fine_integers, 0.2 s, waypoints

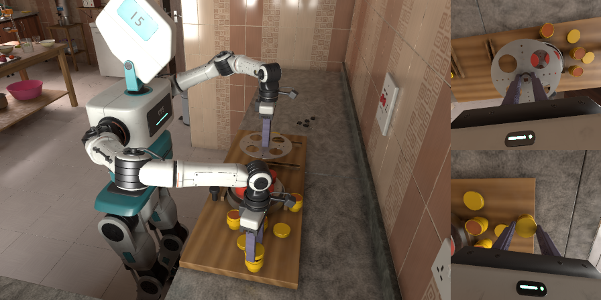R 564 -349 103, 0 0 -100, -15 -99 0, 57. L 533 48 237, 0 1 -100, 3 -100 -1, 27. Base. Camera 652 -1007 832, -22 83 -51, 97 24 -1
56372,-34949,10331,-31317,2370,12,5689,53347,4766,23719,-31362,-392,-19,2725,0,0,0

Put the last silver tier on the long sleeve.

56370,-34959,10356,-31304,2367,-14,4706,52074,477,23720,-31399,-389,-53,0,-8,-1,-3
